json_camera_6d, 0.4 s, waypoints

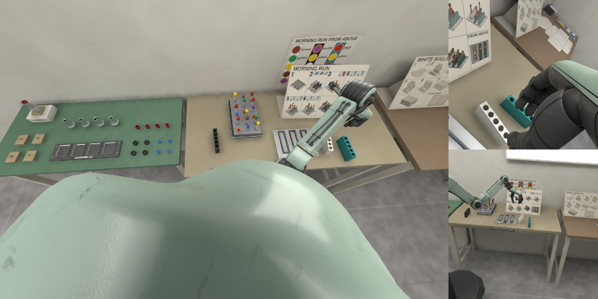R 525 -118 741, -1 44 90, 97 -23 12, 38, tips 20 28 148, 30 84 150, 8 85 150, -14 48 80. Base. Camera 853, 0 -43 -90
{"arm": {"position": [0.525, -0.118, 0.741], "rotation": [-0.257, -0.868, 0.424, 0.966, -0.227, 0.123], "gripper": 0.038, "thumb": [0.020, 0.028, 0.148], "index": [0.030, 0.084, 0.150], "middle": [0.008, 0.085, 0.150], "ring": [-0.014, 0.048, 0.080]}, "base": [0.000, 0.000, 0.000]}

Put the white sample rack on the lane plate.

{"arm": {"position": [0.582, -0.066, 0.879], "rotation": [0.117, -0.893, 0.434, 0.993, 0.105, -0.051], "gripper": 0.038, "thumb": [0.020, 0.028, 0.148], "index": [0.030, 0.084, 0.150], "middle": [0.008, 0.085, 0.150], "ring": [-0.014, 0.048, 0.080]}, "base": [0.000, 0.000, 0.000]}
